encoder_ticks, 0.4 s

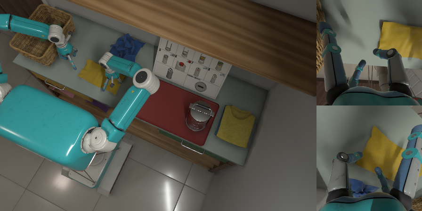R joints 103 41 -99 105 101 -66 7, 423 -93 70, 1 -1 -100, 29 96 0, 44, tips 0 -29 123, 97 0 108, 0 29 123, -90 0 114. L joints 119 57 -116 111 -66 59 23, 430 198 122, 0 0 -100, 77 -64 0, 28, tips 0 21 123, 92 0 112, 0 -21 123, -97 0 108. Torso joints 380. Base. Camera -44 -583 1330, 31 14 -94, 40 -92 0
3224,2509,922,3239,3192,1293,2129,44,0,-29,123,97,0,108,0,29,123,-90,0,114,3398,2695,725,3314,1293,2722,2309,28,0,21,123,92,0,112,0,-21,123,-97,0,108,380,0,0,2048

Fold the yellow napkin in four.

3205,2476,908,3214,3173,1313,2052,44,0,-29,123,96,0,108,0,29,123,-94,0,110,3397,2694,725,3314,1293,2721,2309,28,0,21,123,96,0,108,0,-21,123,-97,0,108,381,0,0,2048
